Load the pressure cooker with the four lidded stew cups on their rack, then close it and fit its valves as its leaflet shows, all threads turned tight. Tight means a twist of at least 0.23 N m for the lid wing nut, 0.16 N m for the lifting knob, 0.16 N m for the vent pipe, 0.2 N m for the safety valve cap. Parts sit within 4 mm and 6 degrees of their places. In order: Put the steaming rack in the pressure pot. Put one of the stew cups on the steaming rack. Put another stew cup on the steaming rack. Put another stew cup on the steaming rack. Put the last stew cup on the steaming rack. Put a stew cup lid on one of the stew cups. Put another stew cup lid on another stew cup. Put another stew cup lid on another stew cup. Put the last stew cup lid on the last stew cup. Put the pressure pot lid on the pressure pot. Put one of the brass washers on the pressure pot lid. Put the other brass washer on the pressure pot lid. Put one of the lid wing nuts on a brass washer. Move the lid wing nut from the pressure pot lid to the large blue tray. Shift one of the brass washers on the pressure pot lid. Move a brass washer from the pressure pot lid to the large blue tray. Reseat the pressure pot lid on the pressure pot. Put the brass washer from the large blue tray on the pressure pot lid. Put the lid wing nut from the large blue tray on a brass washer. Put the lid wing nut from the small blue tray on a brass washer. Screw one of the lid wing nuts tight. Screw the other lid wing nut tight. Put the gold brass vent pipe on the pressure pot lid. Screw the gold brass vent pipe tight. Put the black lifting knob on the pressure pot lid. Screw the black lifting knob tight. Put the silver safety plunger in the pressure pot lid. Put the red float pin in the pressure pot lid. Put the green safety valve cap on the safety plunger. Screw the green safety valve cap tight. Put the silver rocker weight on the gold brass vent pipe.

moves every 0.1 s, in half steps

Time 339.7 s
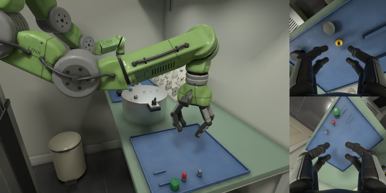C524 R537578366500600501414499550039t518472647i518527647m482528646r482472646e463528347 L460598544501600501521499598049t519533647i518467646m482467647r482532647e422529476

R499500498
hold
R499500498
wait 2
L497508499501498502500t500495500i500505500m500506500r500494500
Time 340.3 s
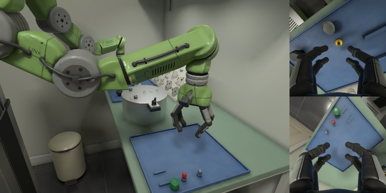C524 R537578366500600501414499550039t518472647i518527647m482528646r482472646e463528347 L460598544501600501521499598049t519533647i518467646m482467647r482532647e422529476

L496520502499498503500
L497536503498498501500t500495500i500505500m500506500r500494500
L497544503498496501500t500495500i500505500m500506500r500494500
L497542499t500495500i500505500m500506500r500494500
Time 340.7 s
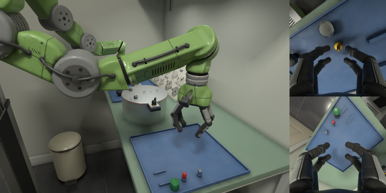C524 R537578366500600501414499550039t518472647i518527647m482528646r482472646e463528347 L460605545500600500519500598037t519527647i518473646m482474647r482525647e423528479

L497530499t500495500i500505500m500506500r500494500
L497514499t500495500i500505500m500506500r500494500
Lt500495500i500505500m500506500r500494500
L498498496t500495500i500505500m500506500r500494500
